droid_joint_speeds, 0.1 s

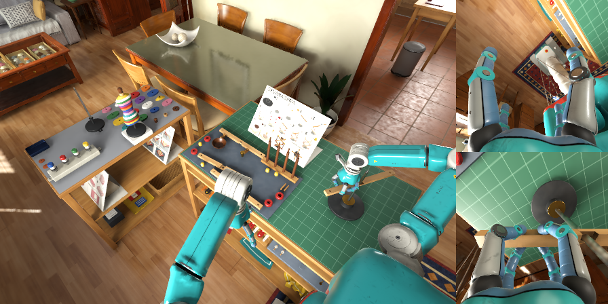R joints 66 121 -86 124 -80 66 0, 258 -535 199, -3 -2 -100, -97 -26 3, 31, tips 0 -21 122, 22 0 122, 0 23 122, -23 0 122. L joints 114 25 -68 74 -68 102 -14, 418 -14 428, 0 0 -100, -1 -100 0, 126, tips 0 73 123, 73 0 123, 0 -73 123, -73 0 123. Torso joints 490. Base. Camera 204 225 1133, 45 -47 -76, -74 -67 -2

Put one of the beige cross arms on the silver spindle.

[-0.34, -0.35, -0.26, -0.10, -0.39, -0.56, 0.22, 0.88, 0.000, 0.000, 0.000, 0.000, 0.000, 0.000, 0.000, 0.000, 0.000, 0.000, 0.000, 0.000, 0.00, 0.01, 0.00, 0.01, 0.00, 0.00, 0.01, 0.00, 0.000, 0.000, 0.000, 0.000, 0.000, 0.000, 0.000, 0.000, 0.000, 0.000, 0.000, 0.000, 0.000, 0.000, 0.000, 0.00]
